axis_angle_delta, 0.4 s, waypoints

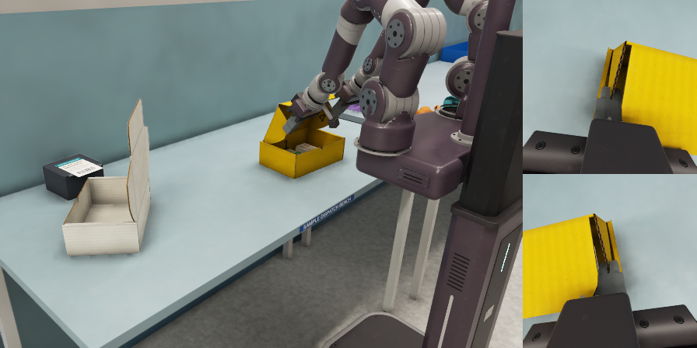R 427 -92 156, 61 0 -79, -1 -100 -2, 2. L 426 122 150, 62 4 -79, 8 -100 1, 2. Base. Camera -487 1075 601, 67 -62 -42, -67 -74 3

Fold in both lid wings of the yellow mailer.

right position: -0.8 -0.2 -1.5; rotation: -0.16 -0.89 0.43 5.7; gripper: 0.0
left position: -0.7 0.1 -1.2; rotation: 0.19 -0.90 -0.39 6.2; gripper: 0.0
base: 0.0 0.0 0.0
